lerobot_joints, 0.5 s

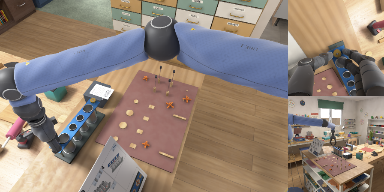R joints 84 -2 -98 59 -79 -2 161, 868 173 152, 2 1 -100, 98 -18 2, 20, tips 0 -20 177, 15 30 181, -15 15 176. Torso joints 921. Base. Camera 366 212 909, 41 -49 -77, -75 -66 2
{"j1.pos": 83.6, "j2.pos": -1.7, "j3.pos": -98.1, "j4.pos": 59.1, "j5.pos": -79.0, "j6.pos": -2.3, "j7.pos": 161.3, "grip.pos": 13, "thumb_x.pos": 0.0, "thumb_y.pos": -20.4, "thumb_z.pos": 176.5, "index_x.pos": 15.2, "index_y.pos": 29.5, "index_z.pos": 181.3, "middle_x.pos": -15.2, "middle_y.pos": 15.4, "middle_z.pos": 176.4, "t1.pos": 921.0, "forward.pos": 0.0, "left.pos": 0.0, "turn_left.pos": 0.0}

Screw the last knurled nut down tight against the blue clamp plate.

{"j1.pos": 90.0, "j2.pos": -2.9, "j3.pos": -110.9, "j4.pos": 62.0, "j5.pos": -70.6, "j6.pos": 9.0, "j7.pos": 132.5, "grip.pos": 19, "thumb_x.pos": 0.0, "thumb_y.pos": -26.4, "thumb_z.pos": 176.5, "index_x.pos": 15.2, "index_y.pos": 24.8, "index_z.pos": 178.5, "middle_x.pos": -15.2, "middle_y.pos": 24.8, "middle_z.pos": 178.4, "t1.pos": 924.9, "forward.pos": 0.0, "left.pos": 0.0, "turn_left.pos": 0.0}
